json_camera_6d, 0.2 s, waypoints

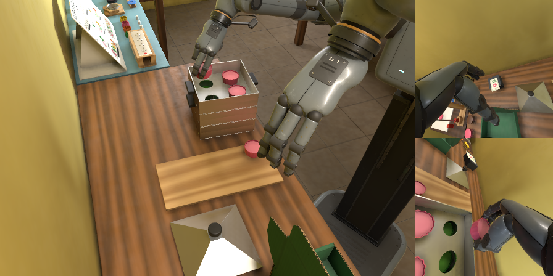R -12 -213 1044, -33 64 70, -35 61 -71, 49, tips 17 13 123, 26 79 125, 6 79 125, -13 42 57. L 131 -6 516, 0 69 72, 72 -51 48, 96, tips 17 13 122, 29 -106 123, 6 -107 125, -18 -107 121. Base. Camera 840, 0 -69 -72
{"right": {"position": [-0.012, -0.213, 1.044], "rotation": [0.879, 0.476, -0.025, -0.349, 0.607, -0.714], "gripper": 0.049, "thumb": [0.017, 0.013, 0.123], "index": [0.026, 0.079, 0.125], "middle": [0.006, 0.079, 0.125], "ring": [-0.013, 0.042, 0.057]}, "left": {"position": [0.131, -0.006, 0.516], "rotation": [-0.699, -0.517, 0.494, 0.715, -0.506, 0.483], "gripper": 0.096, "thumb": [0.017, 0.013, 0.122], "index": [0.029, -0.106, 0.123], "middle": [0.006, -0.107, 0.125], "ring": [-0.018, -0.107, 0.121]}, "base": [0.000, 0.000, 0.000]}

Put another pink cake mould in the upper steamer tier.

{"right": {"position": [-0.004, -0.244, 1.080], "rotation": [0.851, 0.520, -0.072, -0.417, 0.587, -0.694], "gripper": 0.035, "thumb": [0.018, 0.027, 0.122], "index": [0.026, 0.071, 0.124], "middle": [0.006, 0.072, 0.123], "ring": [-0.013, 0.041, 0.057]}, "left": {"position": [0.131, -0.006, 0.516], "rotation": [-0.699, -0.516, 0.495, 0.715, -0.504, 0.485], "gripper": 0.096, "thumb": [0.017, 0.013, 0.122], "index": [0.029, -0.106, 0.123], "middle": [0.006, -0.107, 0.125], "ring": [-0.018, -0.107, 0.121]}, "base": [0.000, 0.000, 0.000]}
